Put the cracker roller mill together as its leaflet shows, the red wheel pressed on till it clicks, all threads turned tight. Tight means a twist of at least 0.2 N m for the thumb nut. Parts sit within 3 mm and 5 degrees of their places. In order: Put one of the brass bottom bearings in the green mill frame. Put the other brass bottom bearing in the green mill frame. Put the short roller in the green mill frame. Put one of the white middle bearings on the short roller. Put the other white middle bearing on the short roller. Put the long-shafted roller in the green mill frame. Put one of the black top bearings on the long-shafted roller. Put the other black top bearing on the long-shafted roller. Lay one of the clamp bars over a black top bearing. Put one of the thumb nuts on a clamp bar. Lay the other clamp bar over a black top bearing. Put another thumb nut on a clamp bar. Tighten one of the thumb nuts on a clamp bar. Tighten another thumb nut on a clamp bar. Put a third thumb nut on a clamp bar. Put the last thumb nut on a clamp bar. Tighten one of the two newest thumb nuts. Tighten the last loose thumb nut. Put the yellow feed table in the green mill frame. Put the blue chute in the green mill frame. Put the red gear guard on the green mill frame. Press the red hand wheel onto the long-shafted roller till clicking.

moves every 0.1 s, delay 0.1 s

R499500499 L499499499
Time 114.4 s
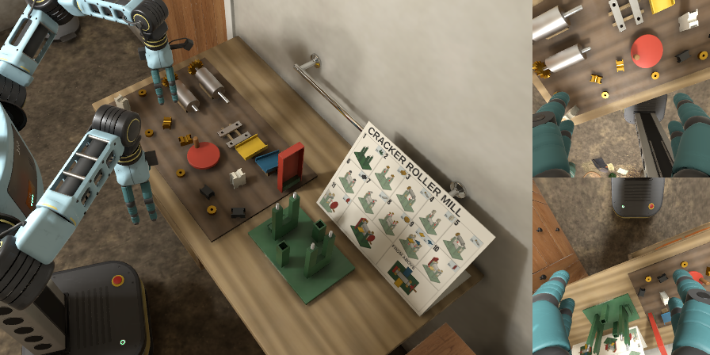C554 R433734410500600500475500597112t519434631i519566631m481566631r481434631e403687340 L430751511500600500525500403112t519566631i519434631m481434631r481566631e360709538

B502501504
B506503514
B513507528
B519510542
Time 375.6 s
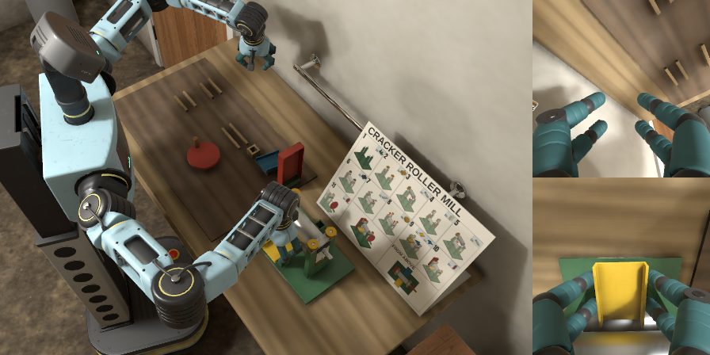C554 R509791408501600502439499579051t518466631i519533631m481533631r481467631e462723347 L491766548503594534401500510034t519525631i519475631m481475631r481525631e419716563

R499499500
hold
Rt500505500i501491499m501491499r501509499
Rt500499500i500500501m500499500r500499500
Rt500498500i500502500m500502500r500498500
Rt500496500i500504500m500504500r500496500
Rt500495500i500506500m500506500r500495500
Ri500505500
Ri500503500m500503500
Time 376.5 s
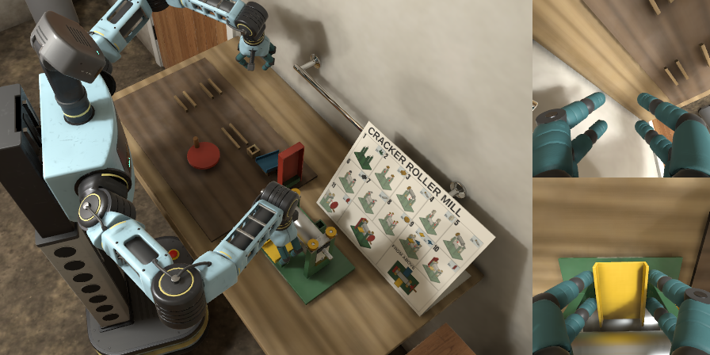C554 R509791408501600502439499579059t518462631i519537631m481537631r481462631e462723347 L491766549503594534401500510034t519525631i519475631m481475631r481525631e419716563

hold
Rt501500500
hold
R499494500
R499483500
R499470500
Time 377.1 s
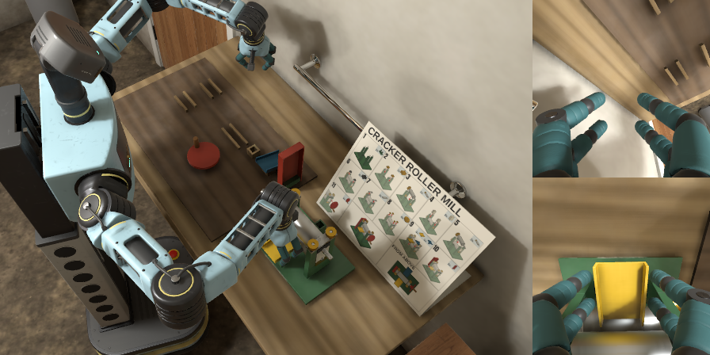C554 R509791408501600502439499579064t519460631i519540631m481540631r481460631e462723347 L491766549503594534401500510034t519525631i519475631m481475631r481525631e419716563

R499458500
R499455500
R498460500
R498472501e500489503
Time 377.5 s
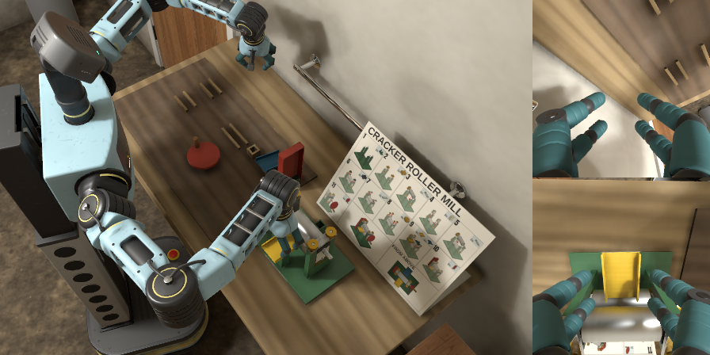C554 R509778408502600503439499579064t519460631i519540631m481540631r481460631e461721346 L491766549503594534401500510034t519525631i519475631m481475631r481525631e419716563

hold
R499495500
L499500500
hold
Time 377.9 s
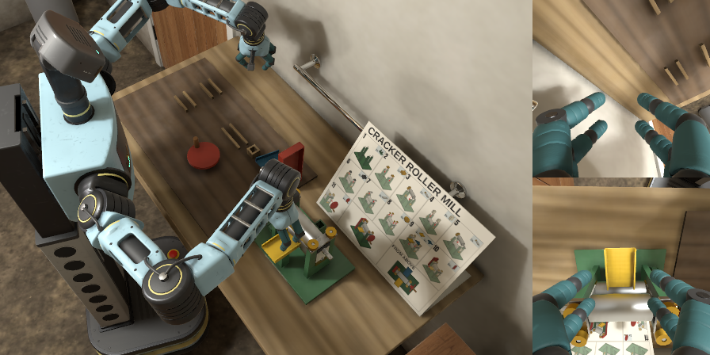C554 R509771408501600502439499579064t519460631i519540631m481540631r481460631e460718346 L491766549503594534401500510034t519525631i519475631m481475631r481525631e419715563

hold
R499490508
R499481517499500501500
R498478532498500501500
R498483547497500501500
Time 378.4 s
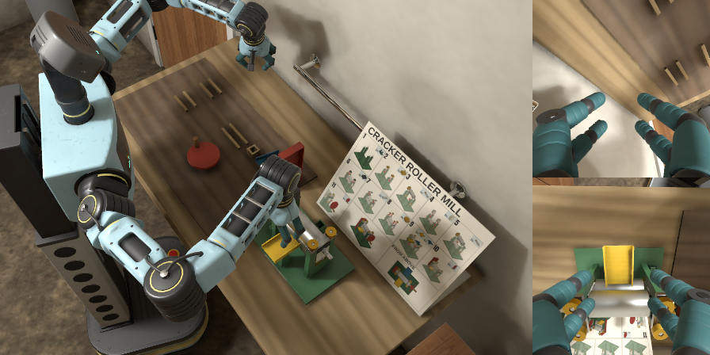C554 R509768410501600502439499579064t519460631i519540631m481540631r481460631e462716348 L491766548503594534401500510034t519525631i519475631m481475631r481525631e420715563

R498490563497500502500
R498494574496500502500e531477564
R497498579496500503500e529480573
R497500581496500502500
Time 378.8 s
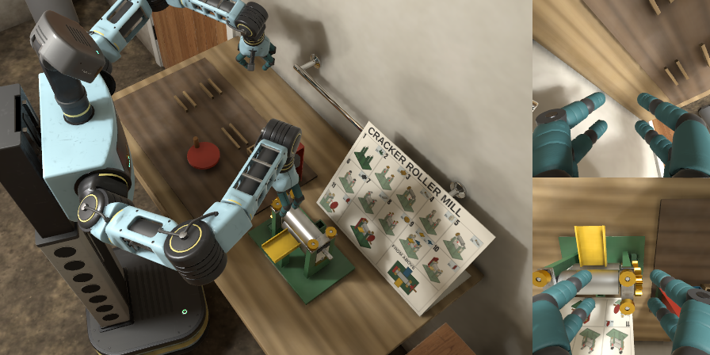C554 R508763430498600497439501579064t519460631i519540631m481540631r481460631e471708365 L491766548503594534401500510034t519525631i519475631m481475631r481525631e420715563

R496502581496500502500
R496504581497500502500
R497506579497500502500
R497508575497500501500
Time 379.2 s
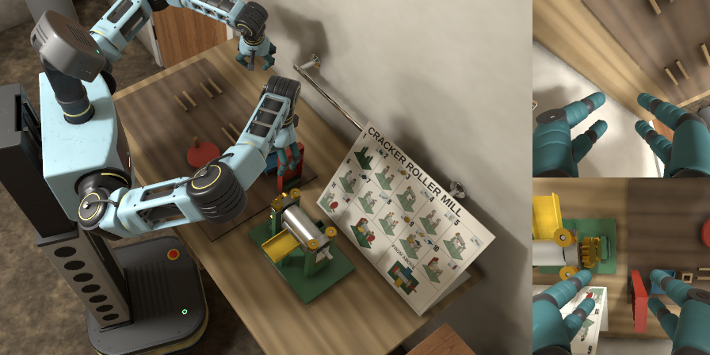C554 R506763460495599490439504579064t519460631i519540631m481540631r481460631e478705395 L491766549503594534401500510034t519525631i519475631m481475631r481525631e419715563

R497513564498500501500
R497521550499500500500
R498535532499500500500
R499549517
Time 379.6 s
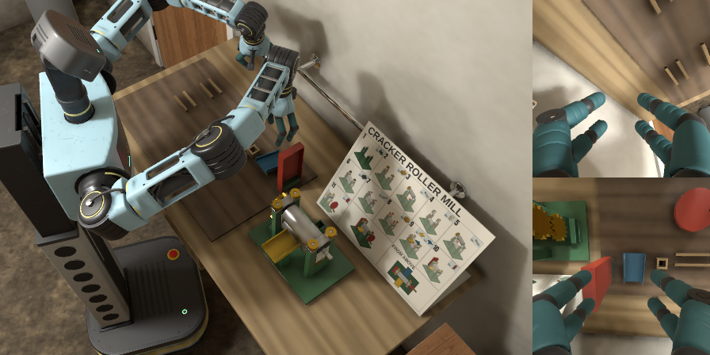C554 R505768484492599486439506579064t519460631i519540631m481540631r481460631e475712422 L491766549503594534401500510034t519525631i519475631m481475631r481525631e419715563

R500560507
R500563501
R500554499
R500541498
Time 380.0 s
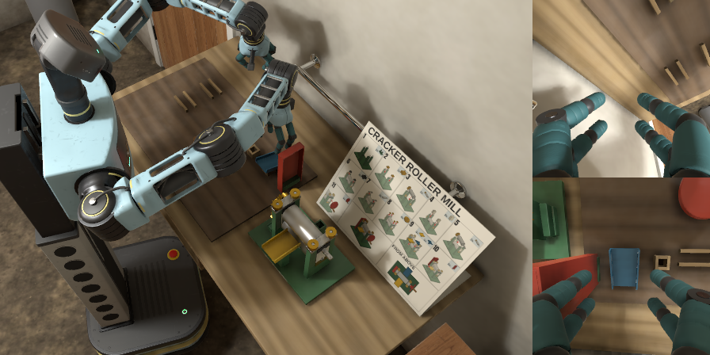C554 R505788489491598485439507579064t519460631i519540631m481540631r481460631e475723429 L491766549503594534401500510034t519525631i519475631m481475631r481525631e419715563

R499523498
hold
hold
hold
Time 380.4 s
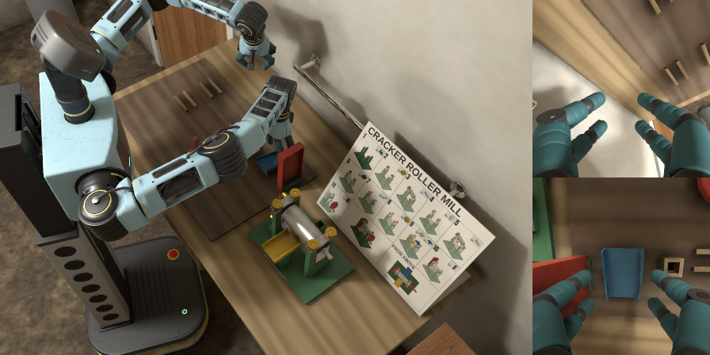C554 R505799489492599485439507579064t519460631i519540631m481540631r481460631e476728429 L491766549503594534401500510034t519525631i519475631m481475631r481525631e419715563

hold
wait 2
R499500497
hold
hold
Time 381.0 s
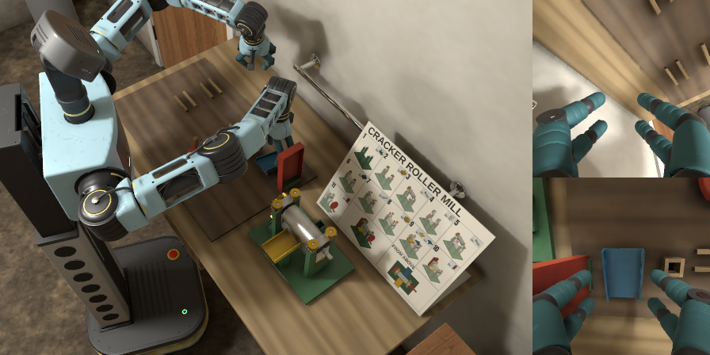C554 R505799489492599485439507579064t519460631i519540631m481540631r481460631e476728429 L491766549503594534401500510034t519525631i519475631m481475631r481525631e419715563

hold
hold
R499511499
R499523500
R499527500
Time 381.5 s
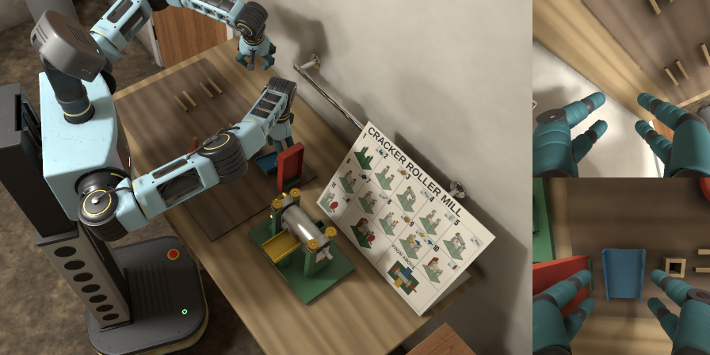C554 R505800489492599485439507579064t519460631i519540631m481540631r481460631e476729429 L491766549503594534401500510034t519525631i519475631m481475631r481525631e419715563

R499523499
R499514499
R499506498
hold
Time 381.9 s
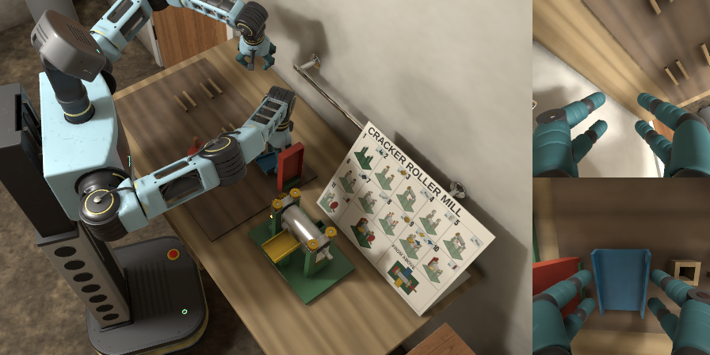C554 R505808489492599485439507579064t519460631i519540631m481540631r481460631e475734431 L491766549503594534401500510034t519525631i519475631m481475631r481525631e419715563

hold
hold
Rt500505500i500495500m500495500r500505500 Lt500512501i500488500m500487500r500513500
Lt500524501i500476500m500475500r500525500
Rt500505500i500495500m500495500r500505500 Lt500523500i500476500m500476500r500524500
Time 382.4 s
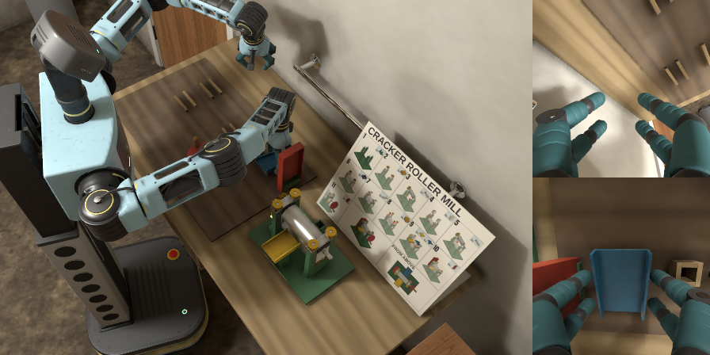C554 R505809489492599485439507579062t519461631i519539631m481539631r481461631e475734431 L491766549503594534401500510039t519528631i519473631m481473631r481527631e419715563

Rt500501500i500499500m500499500r500501500
Rt500510499i500484498m500484498r500515498
Rt500523495i500466490m500466490r500534490
Rt500533489i500453479m500453479r500547479
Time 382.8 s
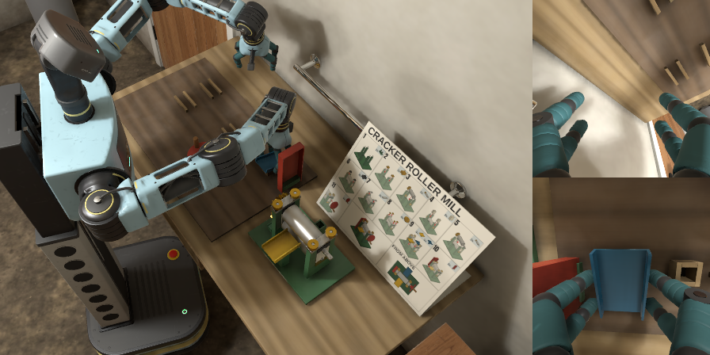C554 R505809489492599485439507579053t519466631i519534631m481534631r481465631e475734431 L491766549503594534401500510084t519550631i519450632m481450631r481550631e419715563

Rt500527491i500460484m500460484r500540484
Rt500520495i500468490m500468490r500531490
Rt500513497i500476494m500477494r500522494
Rt500510499i500482496m500482496r500516497
Rt500508499i500485497m500486497r500513498
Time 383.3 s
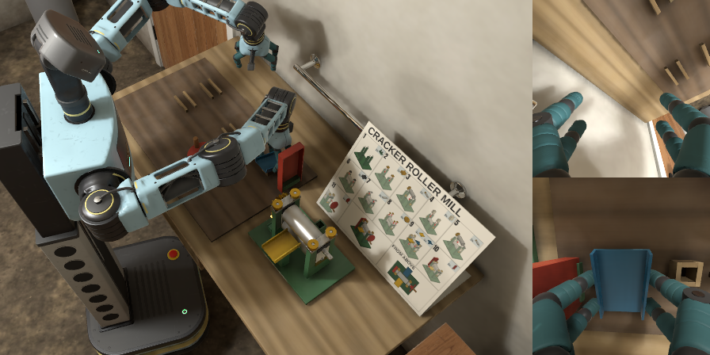C554 R505809489492599485439507579050t519467630i519534631m481533631r481467631e475734431 L491766549503594534401500510085t519551631i519449631m481450631r481551631e419715563

Rt500508499i500486497r500513498
Rt500509499i500485497m500485497r500515497
R499493499t500511498i500482496m500483496r500517496
R499483499i500481496m500481496r500518496
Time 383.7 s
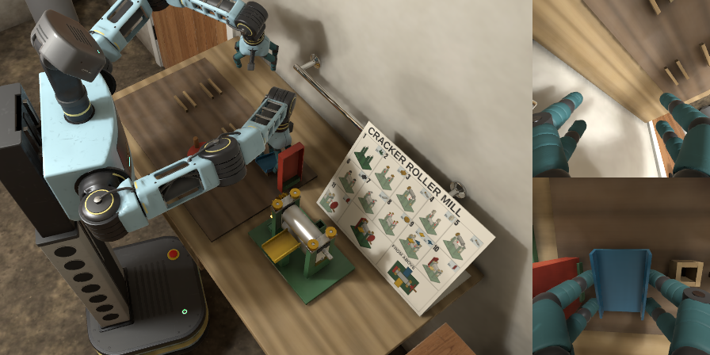C554 R505809489492599485439507579051t519467631i519534631m481534631r481467631e475734431 L491766549503594534401500510085t519551631i519449631m481449631r481551631e419715563

R499467498
R499452498m500482496
R499438498i500482496 L499493498500498499500
R499430498 L499482496500496499500
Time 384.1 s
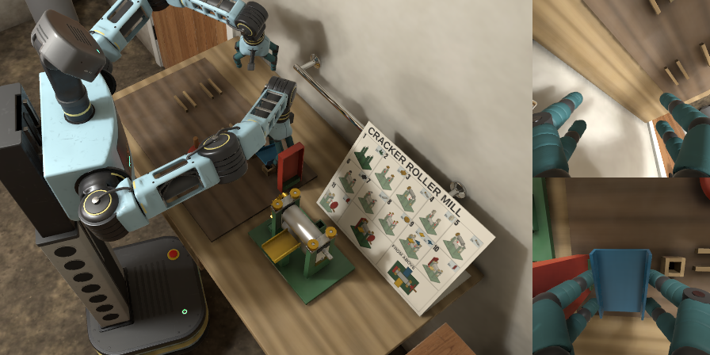C554 R505796489493599486439507579051t519467631i519534631m481534631r481467631e476728429 L491766549503594534400500510085t519551631i519449631m481449631r481551631e419715563

R501428494500501500500 L501474492499491497500
R504433489500503500500 L502473487498484495500
R510442480500505500500m500483497r500517497 L504479481496474491500e509488487
R517453470500508501500 L506486475495464488500e512491485
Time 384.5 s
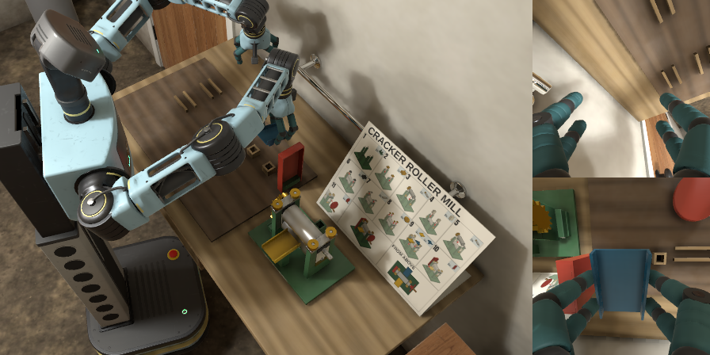C554 R506771487493599486440507580051t519467631i519534631m481534631r481467631e475717427 L491758546503595533400504496085t519551631i519449631m481449631r481551631e420713561

R524467458500511501500e503485478 L508493469495455486500
R532480447500514500500 L509498465494449485500
R536493440500515500500 L510501462493446485500
R537505437500516500500 L510503462493445485500
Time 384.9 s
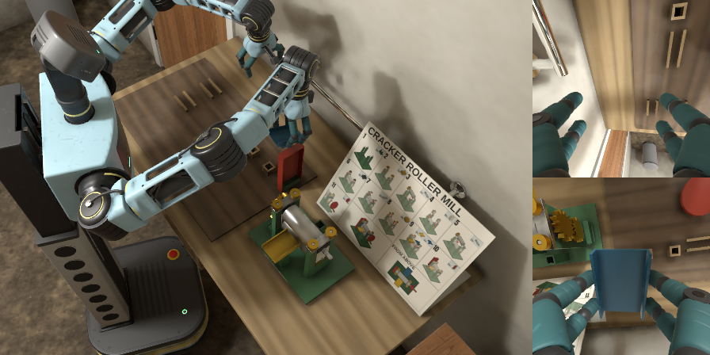C554 R516760472491599488452506588051t519467631i519534631m481534631r481467631e476710418 L495756535502596528421519442085t519551631i519449631m481449631r481551631e425710555

R536514439499516500500 L509503462493444486500
R533520444499515500500 L509503463493443487500
R527521454499512500500 L509503463493443488500
R519518465499509500500 L509503463494443489500e515498476
